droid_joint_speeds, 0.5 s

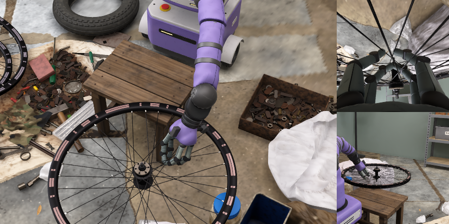R joints -39 85 -33 36 7 45 -24, 765 291 303, 47 -20 -86, 49 87 6, 15, tips 18 -23 146, 18 9 144, -18 5 146, -18 -5 146. Torso joints 80. Camera 1552 693 1642, -56 -29 -78, -46 89 0

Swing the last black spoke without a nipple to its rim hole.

[-0.03, -0.08, -0.03, -0.03, -0.05, 0.06, -0.03, 0.82, 0.000, -0.023, 0.005, 0.000, 0.029, 0.008, 0.000, 0.037, 0.015, 0.000, -0.036, 0.014, 0.000]
